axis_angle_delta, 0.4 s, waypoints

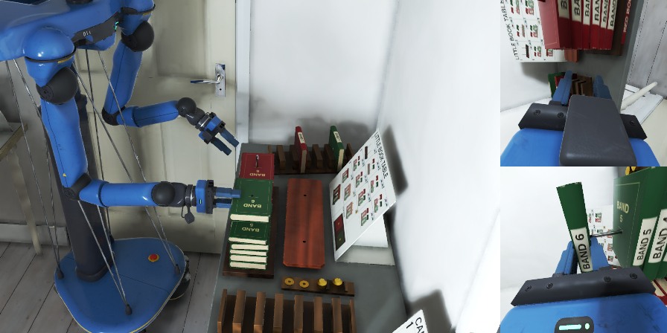R 606 -131 227, 96 30 0, 0 1 -100, 28. L 431 228 158, 81 0 -58, -58 0 -81, 43. Base. Camera 1097 -1289 1209, -30 77 -57, 93 37 2

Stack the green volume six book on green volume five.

right position: 0.0 0.0 -2.2; rotation: 0.61 -0.79 -0.06 0.4; gripper: 0.0
left position: 0.0 0.0 0.0
base: 0.0 0.0 0.0
